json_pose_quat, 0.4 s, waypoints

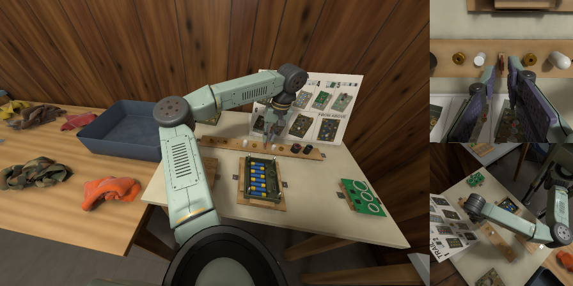R 709 -148 72, 0 0 -100, 2 100 0, 17. Base. Camera 236 12 490, 69 10 -71, 15 -99 0
{"arm": {"position": [0.709, -0.148, 0.072], "rotation": [0.000, 0.009, 1.000, 0.000], "gripper": 0.017}, "base": [0.000, 0.000, 0.000]}

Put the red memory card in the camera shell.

{"arm": {"position": [0.710, -0.147, 0.046]}}
